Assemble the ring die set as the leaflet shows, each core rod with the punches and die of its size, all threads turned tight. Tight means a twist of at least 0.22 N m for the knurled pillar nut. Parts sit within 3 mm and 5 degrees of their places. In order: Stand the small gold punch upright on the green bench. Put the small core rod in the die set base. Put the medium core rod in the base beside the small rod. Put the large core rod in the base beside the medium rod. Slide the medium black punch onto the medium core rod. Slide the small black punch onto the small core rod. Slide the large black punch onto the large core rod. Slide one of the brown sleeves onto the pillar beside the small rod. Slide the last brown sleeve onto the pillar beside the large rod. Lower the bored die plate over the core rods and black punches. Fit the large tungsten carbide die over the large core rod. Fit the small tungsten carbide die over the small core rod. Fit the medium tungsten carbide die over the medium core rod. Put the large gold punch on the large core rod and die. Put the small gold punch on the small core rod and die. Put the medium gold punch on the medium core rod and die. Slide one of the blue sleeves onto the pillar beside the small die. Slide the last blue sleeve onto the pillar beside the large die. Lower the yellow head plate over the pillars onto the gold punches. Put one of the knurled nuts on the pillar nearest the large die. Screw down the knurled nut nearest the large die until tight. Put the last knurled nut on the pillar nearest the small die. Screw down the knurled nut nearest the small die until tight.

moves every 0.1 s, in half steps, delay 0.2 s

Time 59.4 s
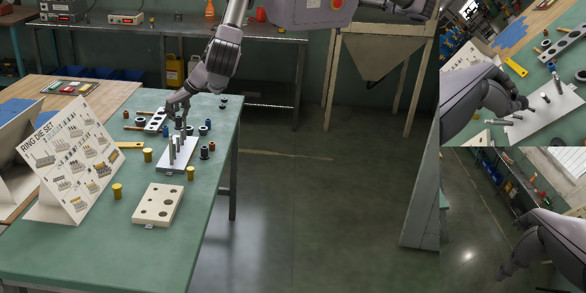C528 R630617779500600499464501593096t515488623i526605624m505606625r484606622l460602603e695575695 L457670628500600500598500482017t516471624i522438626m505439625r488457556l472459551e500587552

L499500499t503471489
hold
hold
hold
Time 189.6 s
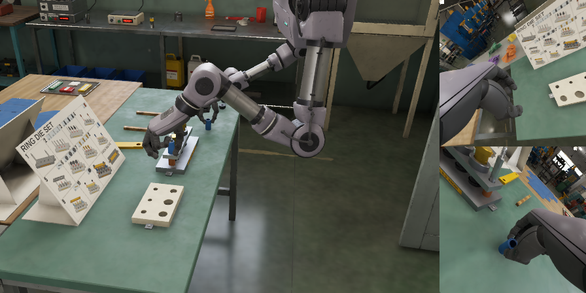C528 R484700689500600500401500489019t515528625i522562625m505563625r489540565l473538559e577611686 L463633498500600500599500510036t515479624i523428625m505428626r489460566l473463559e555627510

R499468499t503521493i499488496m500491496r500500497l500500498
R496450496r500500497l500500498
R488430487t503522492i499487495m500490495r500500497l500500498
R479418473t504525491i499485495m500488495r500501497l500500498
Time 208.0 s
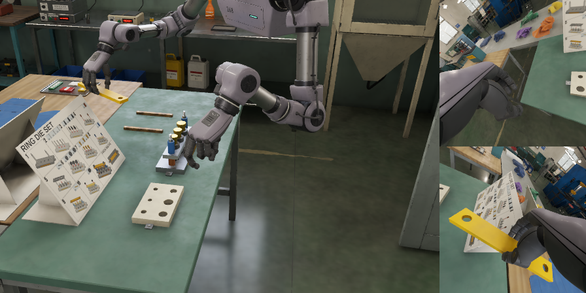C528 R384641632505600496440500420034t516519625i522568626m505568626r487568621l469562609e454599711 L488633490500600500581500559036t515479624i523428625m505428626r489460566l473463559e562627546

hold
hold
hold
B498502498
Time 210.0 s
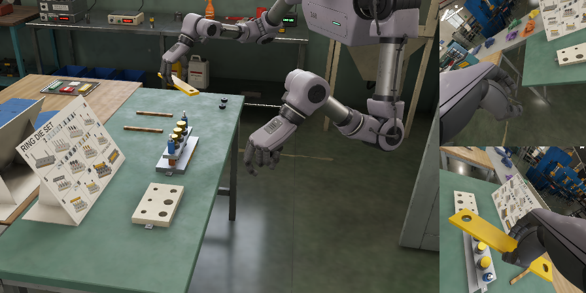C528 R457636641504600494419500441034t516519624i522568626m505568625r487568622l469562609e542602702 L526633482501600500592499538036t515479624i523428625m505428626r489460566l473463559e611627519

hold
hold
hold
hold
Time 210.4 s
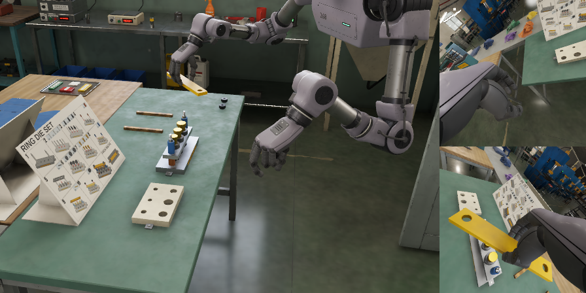C528 R463636642504600494418500442034t516519624i522568626m505568625r487568622l469562609e550602700 L529633481500600500593500536036t515479624i523428625m505428626r489460566l473463559e615627517

hold
hold
R489508486500512500500
R482522470500526500500
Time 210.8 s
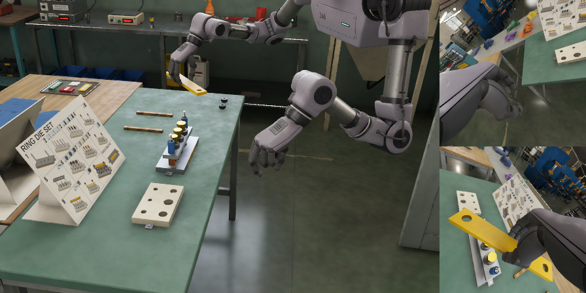C528 R463636642504600494418500442034t516519624i522568626m505568625r487568622l469562609e550602700 L528633481500600500593500536036t515479624i523428625m505428626r489460566l473463559e614627517

R481536460499536499500
R484540466499538499500
R484544474500538500500
R486546474500538500500
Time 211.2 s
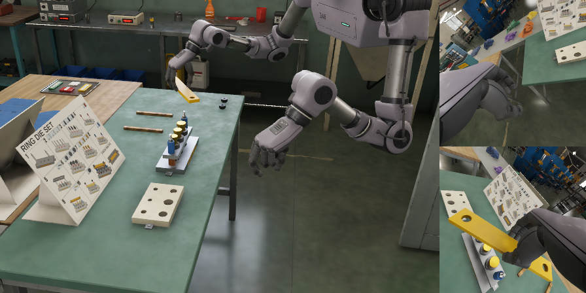C528 R460642636503600493409500459034t515519624i522568626m505568625r487568622l469562609e552615685 L529633481500600500593500536036t515479624i523428625m505428626r489460566l473463559e614627517

R488550476500540500500
R489550480500540500500
R490552484500540500500
R493550487500538500500
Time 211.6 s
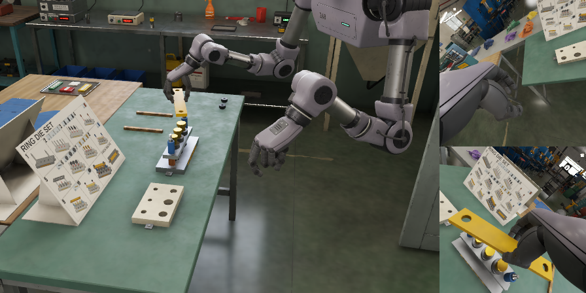C528 R457653632502600492401501485034t515519624i522568626m505568625r487568622l469562609e556625663 L529633481500600500593500536036t515479624i523428625m505428626r489460566l473463559e614627517

R495548491501532501500
R497542494500524503500
R497524497499514501500
R499506499500506500500
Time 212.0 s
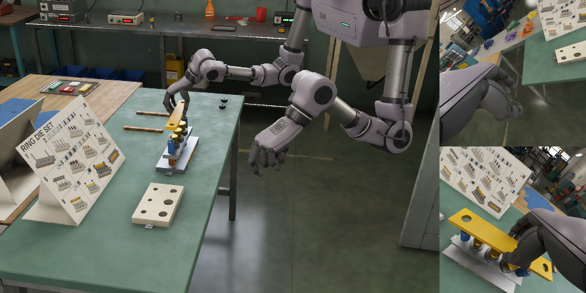C528 R456663629500600491400501508034t515519624i522568626m505568625r487568622l469562609e559628650 L529633481500600500593500536036t515479624i523428625m505428626r489460566l473463559e614627517

hold
hold
hold
hold
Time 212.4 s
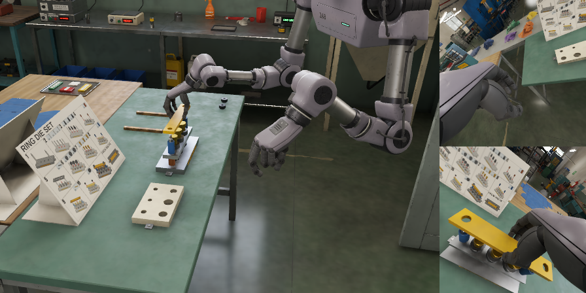C528 R456667629499600491401500514034t515519624i522568626m505568625r487568622l469562609e560628647 L529633481500600500593500536036t515479624i523428625m505428626r489460566l473463559e614627517

hold
R497492503
hold
R496492501
hold
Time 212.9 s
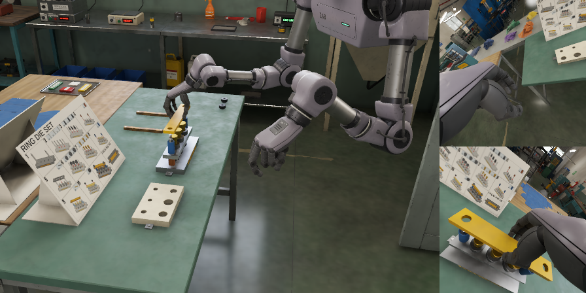C528 R456667629499600492401500514034t515519624i522568626m505568625r487568622l469562609e560628647 L529633481500600500593500536036t515479624i523428625m505428626r489460566l473463559e614627517

hold
hold
R500502500
R500510500500498500500
R500524500
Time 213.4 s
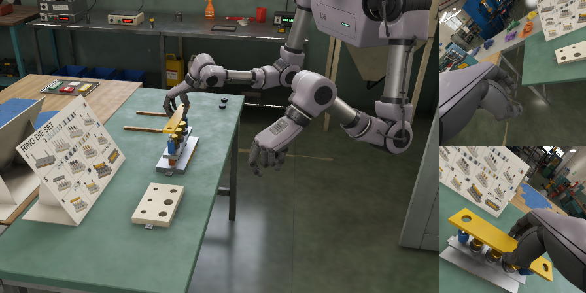C528 R456667629499600492401500514034t515519624i522568626m505568625r487568622l469562609e560628647 L529633481500600500593500536036t515479624i523428625m505428626r489460566l473463559e614627517

R500530500500498500500
R500526500
R499518501
R497512500
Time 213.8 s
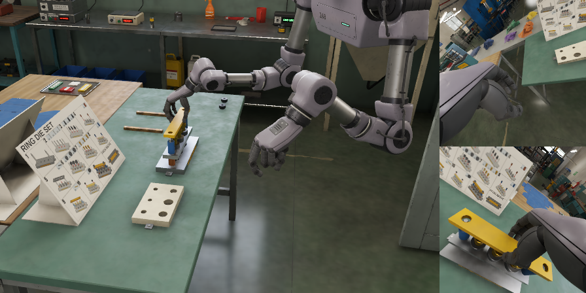C528 R456672629499600492401500513034t515519624i522568626m505568625r487568622l469562609e560628647 L529633481500600500593500536036t515479624i523428625m505428626r489460566l473463559e614627517

R497512500
R500508500
R499500501
hold
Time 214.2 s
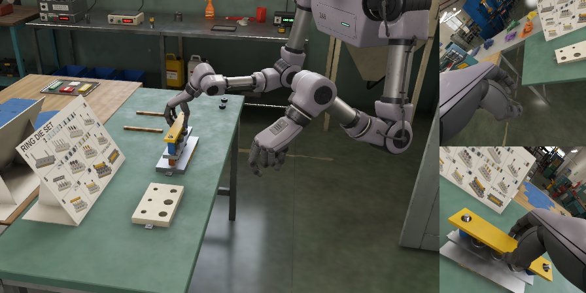C528 R456676629499600491401500513034t515519624i522568626m505568625r487568622l469562609e560628647 L529633481500600500593500536036t515479624i523428625m505428626r489460566l473463559e614627517

hold
R499502501t501519496i499489497m500493498r500498500
R499504501t500501500i500499500m500499500r500499500
R500504500t500499500i500501500m500501500r500501500l500501500
Rr500502500
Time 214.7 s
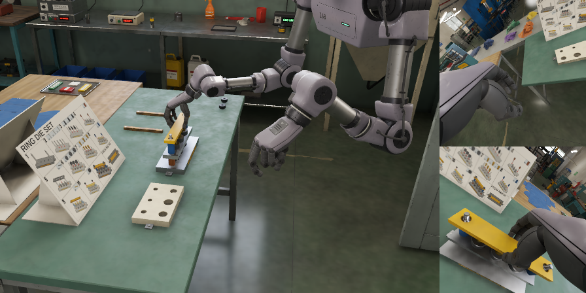C528 R456677629499600491401500513035t515518624i522568626m505568625r487568622l469562609e560628646 L529633481500600500593500536036t515479624i523428625m505428626r489460566l473463559e614627517

Rt500501500i500502500m500502500l500502500
Rt500501500m500502500r500502500l500502500
R500492500t500497500i501505500m500505500r500505500l499505500
R500480500t500496500i501508500m500508500r499508500l498509500
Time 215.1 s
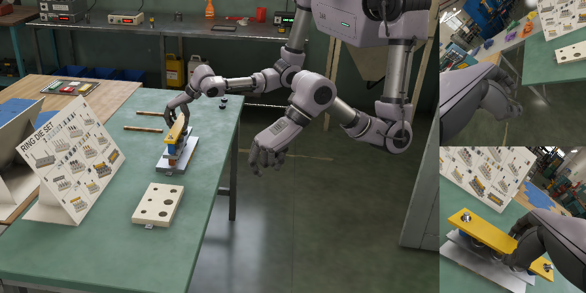C528 R456677629499600491401500513039t515516625i523570626m505570625r487570622l468564609e560628646 L528633481500600500593500536036t515479624i523428625m505428626r489460566l473463559e614627517

R499462501t500494500i501510500m500510500r499510500l497516500
R503452506t500497500
R511454531500504500500t500499500
R520466553500506500500t500501500
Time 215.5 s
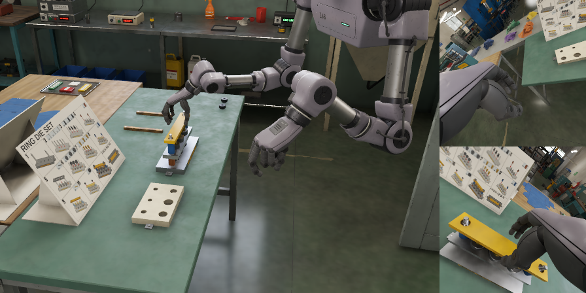C528 R455672629499600491401500513053t515511625i523579626m505579625r486579622l466577610e560628647 L528633481500600500593500536036t515479624i523428625m505428626r489460566l473463559e614627517

R516482543l500501500
R505492517t500501500
hold
R500500500
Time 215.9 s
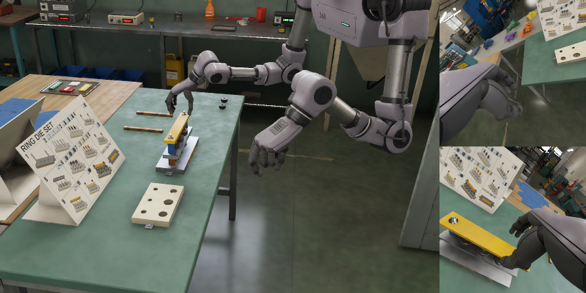C528 R459666637499600492401500516054t515511625i524581626m505581625r486581622l465582610e563627655 L529633481500600500593500536036t515479624i523428625m505428626r489460566l473463559e614627517

hold
Rt500498500i500504500m500502500r500499499
Rt500490501i501511501m500508501r501486495l501493500
Rt500482500i502519500m500516501r503465477l506472493
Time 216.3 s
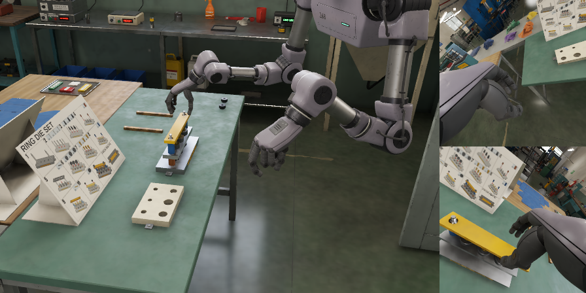C528 R459666637499600492401500516054t515512625i524581626m505581625r486581622l465582610e563627656 L528633481500600500593500536036t515479624i523428625m505428626r489460566l473463559e614627517

Rt500480498i502519498m500521500r502463458l508457472
Rt500486498i501510499m500517499r501477452l507465457
Ri501506498r500492472l502486460
hold
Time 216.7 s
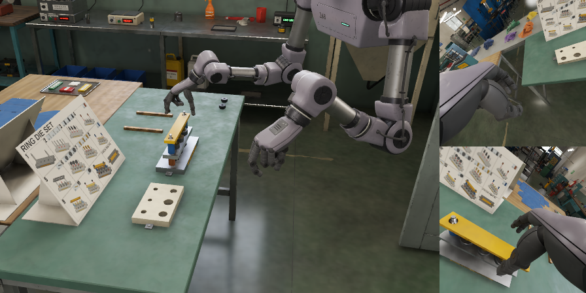C528 R458666637499600492401500516093t515493624i526602625m505601626r489542588l472543592e563627656 L528633481500600500593500536036t515479624i523428625m505428626r489460566l473463559e614627517

Rt500499500r500500496l500501492
Ri500501500
Rl500500499
R501500504t500502501i499493502m500498500
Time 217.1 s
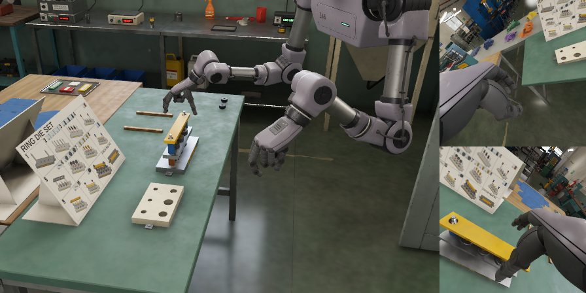C528 R458666637499600492401500516096t515488623i526606624m505606625r489540568l473537560e563627656 L528633481500600500593500536036t515479624i523428625m505428626r489460566l473463559e614627517

R509496524500502500500t500505501i499489501m500495500
R517492550500506500500t500508501i499488501m500492500
R528496578501514499500t500509501i499490500m500490500
R534504595501522499500t500510500i499490500m500489500
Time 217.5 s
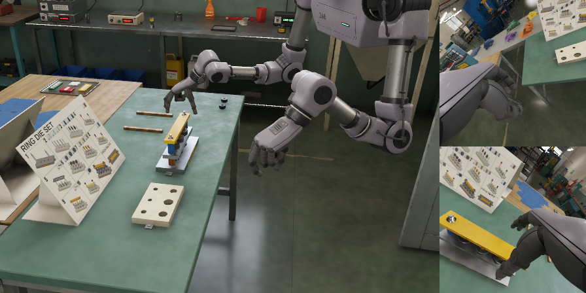C528 R460666640499600492401500517093t515491624i525597626m505603625r489540566l473538560e563627658 L528633481500600500593500536036t515479624i523428625m505428626r489460566l473463559e614627517

R538510603503528500500t500511500i499489500m500489500
R539512604503528500500t500511500i499491500m500489500
R539516604503528500500t500511500i500497500m500489500
R538518605501530499500t500504500i500498500m500495500
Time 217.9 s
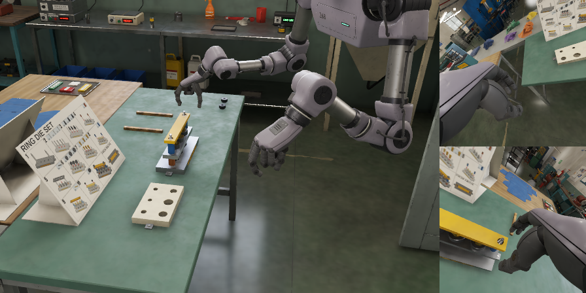C528 R467666659498600493405500532067t515504624i524583626m505589625r489540566l473538560e569622676 L528633481500600500593500536036t515479624i523428625m505428626r489460566l473463559e615627516

R538520605501530499500t500504500m500496500
R538520605501528499500i500497500m500499500r500500499
R538522603501528499500t500508499i500495499m500496499r500500497l500500498
R538524603503530497500t500501500i500500499m500499500r500500499l500500499
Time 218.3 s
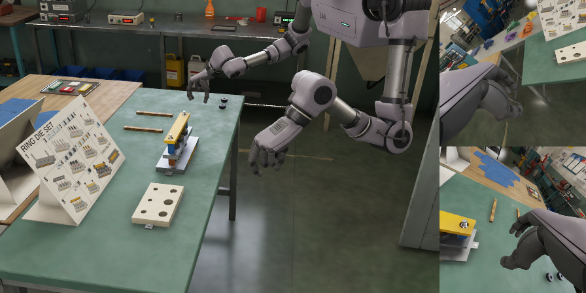C528 R473670678497600495413500549055t515511624i524581626m505582625r489540566l473538560e574610695 L528633481500600500593500536036t515479624i523428625m505428626r489460566l473463559e615627516

R538526603503530497500i500502500r500500501l500500501
R538526603503528500500l500500501
R538528605501528499500m500501500
R538530603501528499500
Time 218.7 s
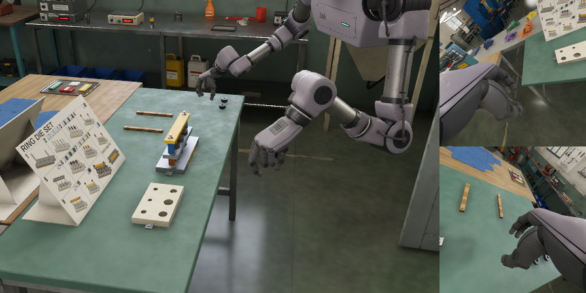C528 R482675702498600497427501568050t515514624i523580625m505580625r489540566l473538559e576598708 L528633481500600500593500536036t515479624i523428625m505428626r489460566l473463559e615627517

R535532600503530497500
R538536600503530497500
R535540600503530497500
R534544595501528499500
